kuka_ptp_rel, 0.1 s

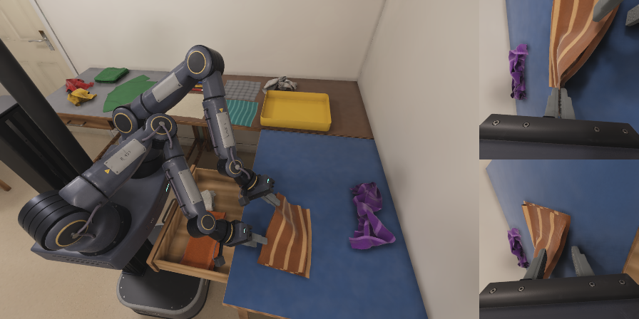R joints -64 103 -64 115 164 50 -3, 533 -74 837, 75 14 -65, -66 5 -75, 43. L joints -7 57 13 104 -128 38 29, 582 49 899, 68 -5 -73, -73 6 -68, 2. Torso joints 572. Base. Camera 550 -405 1589, -13 68 -72, 99 14 -5

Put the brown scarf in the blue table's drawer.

R: PTP_REL {A1 0.19, A2 -0.10, A3 -0.04, A4 -0.08, A5 -0.17, A6 0.37, A7 -0.05}
L: GRIP(1.0)
